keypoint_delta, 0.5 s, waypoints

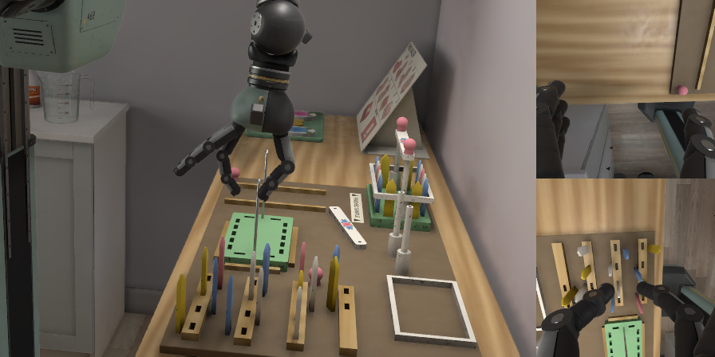R -2 385 1094, -11 98 -14, -99 -10 5, 24, tips 0 -22 145, 23 103 129, 0 20 147, -23 103 129. L 31 403 1948, 0 100 1, -19 1 -98, 126, tips 0 76 145, 23 -74 147, 0 -74 147, -23 -74 147. Base. Camera 631, 2 32 95, 100 -7 0

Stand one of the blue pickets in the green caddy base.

R494495506502499498501500498t500500500i500500499m500500501r500500499 L494499505501500500501500500 B515486468
